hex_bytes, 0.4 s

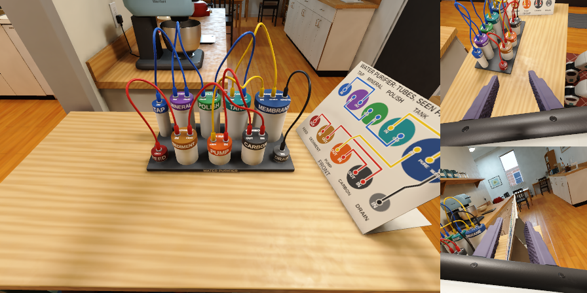R 484 268 270, -13 0 99, 86 49 11, 44. L -414 124 322, 68 70 24, 34 -1 -94, 60. Base. Head 0 43. Camera 509, 0 68 73, 100 0 0

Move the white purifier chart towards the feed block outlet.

8037FB850800800800F8E80080080080080080088B800800800800800
